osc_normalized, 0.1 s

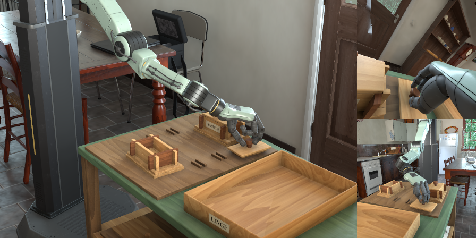R 837 43 60, 23 20 -95, 72 62 31, 20, tips 19 34 148, 32 73 150, 8 73 149, -14 49 74. Base. Camera 1750 -1532 913, -56 73 -39, 79 61 0

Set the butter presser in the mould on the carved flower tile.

[-0.025, -0.027, 0.038, -0.001, 0.004, -0.056, 0.91, 0.000, 0.000, 0.000, 0.000, 0.000, 0.000, 0.000, 0.000, 0.000, 0.000, 0.000, 0.000, 0.000, 0.000, 0.000]
